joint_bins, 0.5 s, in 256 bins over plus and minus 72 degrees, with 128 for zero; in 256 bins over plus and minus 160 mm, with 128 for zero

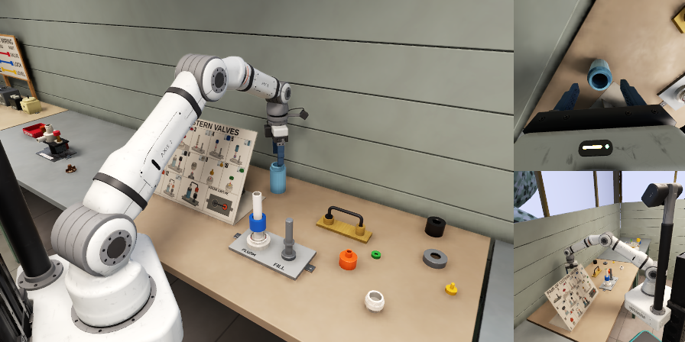R joints -30 52 63 -1 64 -130, 657 349 140, 1 0 -100, -34 -94 0, 78. Torso joints 541. Base. Camera 97 -591 679, 40 78 -48, 88 -46 -3

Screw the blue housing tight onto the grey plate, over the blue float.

128 130 127 128 128 128 180 128 128 128 128
